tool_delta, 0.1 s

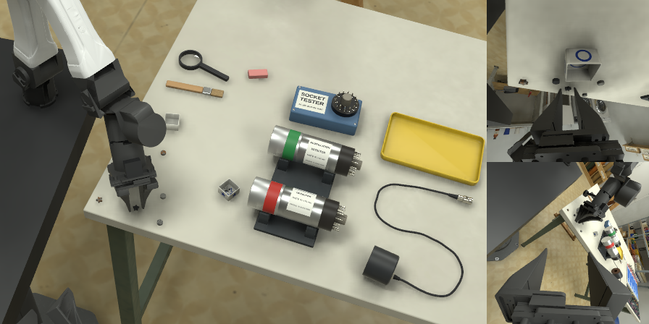R -217 1041 474, 24 53 81, 75 -63 19, 75. L -115 1162 737, 19 81 -56, 95 0 32, 22. Camera 1175, 6 81 59, 100 -7 0

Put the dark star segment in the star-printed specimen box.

R500500500 L498501501500499500486
